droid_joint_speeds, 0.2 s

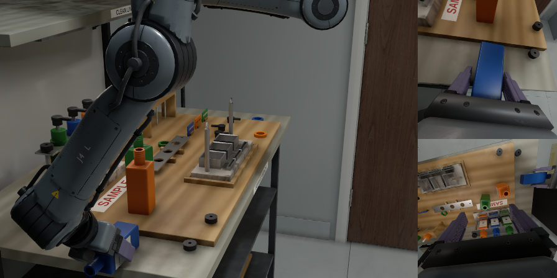R joints -24 6 -15 130 -2 -106 18, 270 -173 316, 0 0 -100, 0 100 0, 94. L joints 2 5 1 40 -60 -28 121, 260 90 27, -5 -71 -71, -100 8 0, 67. Torso joints 785. Base. Camera -184 906 580, 27 -90 -34, -96 -29 0

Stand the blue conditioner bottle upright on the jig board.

[0.00, 0.00, 0.00, 0.00, 0.00, 0.00, 0.00, 0.00, 0.01, 0.00, 0.00, -0.01, 0.00, 0.00, -0.01, 0.53, 0.000, 0.000, 0.000, 0.00]
